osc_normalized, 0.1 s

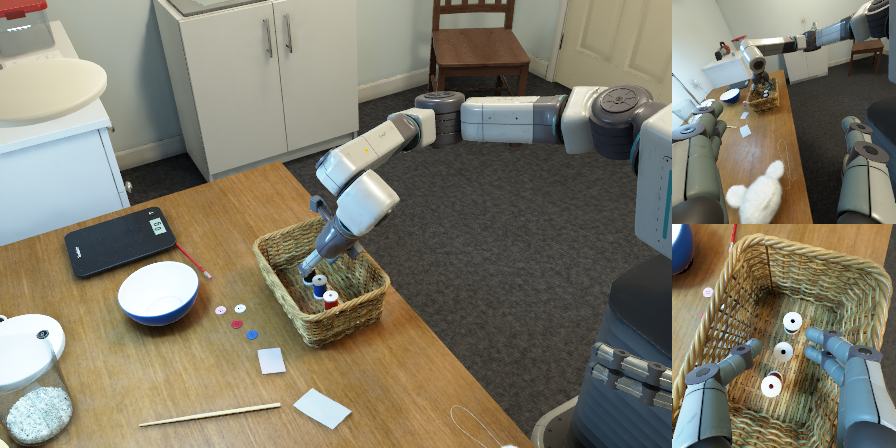R 639 -437 91, 19 -51 -84, -94 -34 -1, 47, tips 0 -33 145, 12 31 147, -12 31 147. L 491 117 310, 0 -96 -26, -95 8 -29, 126, tips 0 75 145, 12 -74 147, -12 -74 147. Camera 985 351 847, -35 -71 -61, -88 47 -4

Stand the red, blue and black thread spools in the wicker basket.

[-0.018, -0.067, 0.124, -0.027, -0.008, 0.001, -0.17, 0.000, -0.011, 0.000, 0.000, 0.011, 0.000, 0.000, 0.013, 0.000, 0.000, 0.000, 0.000, 0.000, 0.000, 0.000, -1.00, 0.000, 0.000, 0.000, 0.000, 0.000, 0.000, 0.000, 0.000, 0.000]
